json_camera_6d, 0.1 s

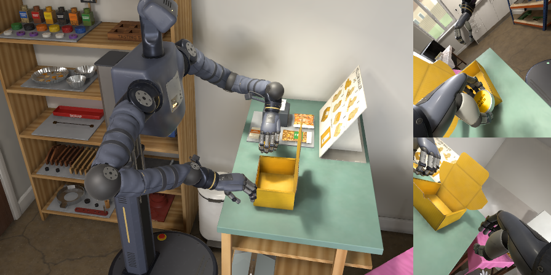R 124 199 1485, 43 73 53, 89 -44 -12, 30, tips 15 24 124, 21 69 125, 4 69 125, -13 70 121, -27 71 109. L 233 33 1782, 1 85 53, 22 -52 82, 53, tips 15 -11 124, 21 -78 125, 4 -80 125, -13 -73 122, -27 -75 110. Base. Camera 1951, -2 -84 -54
{"right": {"position": [0.124, 0.199, 1.485], "rotation": [-0.148, -0.527, 0.837, 0.889, -0.442, -0.121], "gripper": 0.030, "thumb": [0.015, 0.024, 0.124], "index": [0.021, 0.069, 0.125], "middle": [0.004, 0.069, 0.125], "ring": [-0.013, 0.070, 0.121], "little": [-0.027, 0.071, 0.109]}, "left": {"position": [0.233, 0.033, 1.782], "rotation": [-0.975, -0.113, 0.193, 0.223, -0.521, 0.824], "gripper": 0.053, "thumb": [0.015, -0.011, 0.124], "index": [0.021, -0.078, 0.125], "middle": [0.004, -0.080, 0.125], "ring": [-0.013, -0.073, 0.122], "little": [-0.027, -0.075, 0.110]}, "base": [0.000, 0.000, 0.000]}

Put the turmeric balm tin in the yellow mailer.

{"right": {"position": [0.124, 0.199, 1.485], "rotation": [-0.148, -0.527, 0.837, 0.889, -0.442, -0.122], "gripper": 0.030, "thumb": [0.015, 0.024, 0.124], "index": [0.021, 0.069, 0.125], "middle": [0.004, 0.069, 0.125], "ring": [-0.013, 0.070, 0.121], "little": [-0.028, 0.071, 0.109]}, "left": {"position": [0.234, 0.064, 1.744], "rotation": [-0.979, -0.095, 0.182, 0.205, -0.518, 0.830], "gripper": 0.039, "thumb": [0.016, -0.026, 0.123], "index": [0.021, -0.070, 0.124], "middle": [0.004, -0.074, 0.124], "ring": [-0.012, -0.073, 0.122], "little": [-0.027, -0.075, 0.110]}, "base": [0.000, 0.000, 0.000]}
